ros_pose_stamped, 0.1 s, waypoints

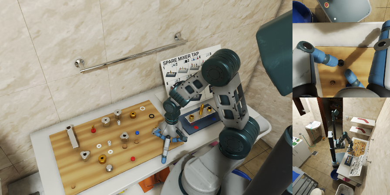R 264 -200 8, 0 0 -100, 98 22 0, 27, tips 0 -23 127, 124 0 138, 0 23 127, -124 0 139. Base. Camera 55 463 916, 34 -66 -67, -88 -47 2
pose: {position: {x: 0.2642, y: -0.2002, z: 0.0078}, orientation: {x: -0.626, y: -0.780, z: 0.001, w: 0.001}}
gripper: {position: 0.0272}
thumb: {thumb_x: 0.0000, thumb_y: -0.0229, thumb_z: 0.1273}
index: {index_x: 0.1238, index_y: 0.0000, index_z: 0.1383}
middle: {middle_x: 0.0000, middle_y: 0.0233, middle_z: 0.1273}
ring: {ring_x: -0.1236, ring_y: 0.0000, ring_z: 0.1385}
base: {forward: 0.0000, left: 0.0000, turn_left: 0.000}

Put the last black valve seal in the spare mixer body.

pose: {position: {x: 0.2641, y: -0.2002, z: -0.0027}, orientation: {x: -0.627, y: -0.779, z: -0.002, w: 0.001}}
gripper: {position: 0.0281}
thumb: {thumb_x: 0.0000, thumb_y: -0.0231, thumb_z: 0.1280}
index: {index_x: 0.1237, index_y: 0.0000, index_z: 0.1381}
middle: {middle_x: 0.0000, middle_y: 0.0236, middle_z: 0.1276}
ring: {ring_x: -0.1243, ring_y: 0.0000, ring_z: 0.1387}
base: {forward: 0.0011, left: 0.0000, turn_left: 0.000}
